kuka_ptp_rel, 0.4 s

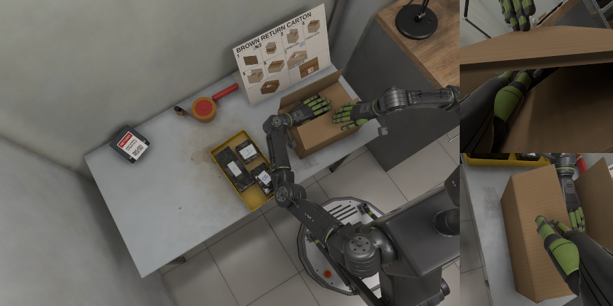R joints 70 38 -67 114 71 -88 25, 415 -95 198, -21 -21 -96, 66 69 -30, 28, tips 56 104 74, 27 144 97, 5 151 106, -15 143 99, -40 123 85. L joints 53 15 -50 44 110 -67 -88, 564 18 66, 2 -45 -89, -2 89 -45, 28, tips 52 -105 74, 27 -143 96, 4 -154 102, -18 -145 97, -40 -123 85. Torso joints 413. Base. Camera 172 496 1482, 28 -7 -96, -45 -89 -6

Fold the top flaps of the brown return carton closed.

R: PTP_REL {A1 -1.33, A2 -0.05, A3 -0.78, A4 -0.38, A5 -1.62, A6 1.27, A7 -0.34}
R: GRIP(29.8)
R: SET_ring({ring_x 0.2, ring_y -0.2, ring_z 0.5})
L: PTP_REL {A1 1.21, A2 5.50, A3 2.71, A4 1.24, A5 0.86, A6 -5.75, A7 0.01}
L: SET_thumb({thumb_x 2.6, thumb_y 0.8, thumb_z 0.5})
